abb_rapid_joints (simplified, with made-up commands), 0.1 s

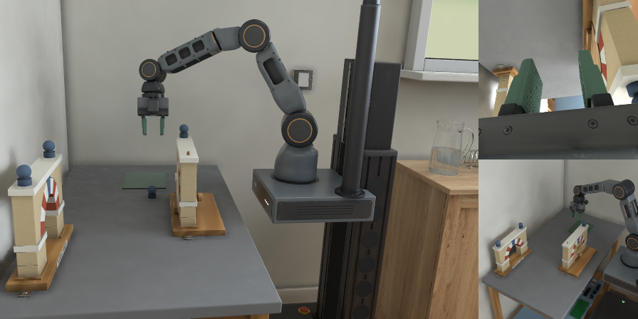R joints 14 23 94 16 67 69, 516 -65 220, 0 26 -96, -100 0 0, 42. Torso joints 466. Base. Camera 504 1375 510, -18 -95 -25, -98 17 5
MoveAbsJ [14.0,23.0,94.4,16.0,67.4,69.1], v10, fine, tool0;
g_MoveTo 41.8;
Set_torso [465.9];
Set_base [0.0,0.0,0.0];

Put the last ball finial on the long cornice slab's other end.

MoveAbsJ [14.1,28.3,97.8,17.2,58.9,66.4], v400, fine, tool0;
